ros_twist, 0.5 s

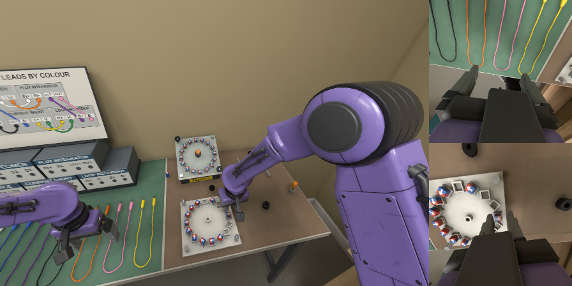R 468 -148 60, 12 1 -99, 7 -100 0, 31. L 409 281 122, 1 0 -100, 0 -100 0, 94. Base. Camera 133 -16 653, 77 -16 -62, -20 -98 0

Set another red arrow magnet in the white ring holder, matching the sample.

right_twist: {linear: {x: 0.158, y: -0.151, z: 0.001}, angular: {x: -0.04, y: 0.09, z: 1.05}}
right_gripper: {position: 0.031}
left_twist: {linear: {x: 0.000, y: 0.000, z: 0.000}, angular: {x: 0.00, y: 0.00, z: 0.00}}
left_gripper: {position: 0.094}
cmd_vel: {linear: {x: 0.000, y: 0.000}, angular: {z: 0.000}}
